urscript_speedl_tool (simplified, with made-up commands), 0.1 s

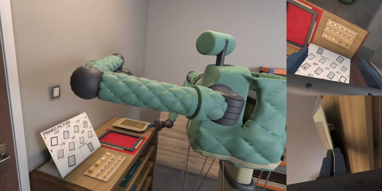R 107 743 1677, -89 33 33, 31 94 -12, 4. L -155 283 1115, 0 100 0, -15 0 -99, 110. Base. Camera 794, 2 25 97, 100 -6 0

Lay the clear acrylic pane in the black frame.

right: speedl(in_tool([0.002, -0.025, -0.011, 0.16, 0.00, -0.02]), a=5)
right: rq_move(255)
left: speedl(in_tool([0.000, 0.000, 0.000, 0.00, 0.00, 0.00]), a=5)
left: rq_move(0)
set_base([0.000, 0.000, 0.00])
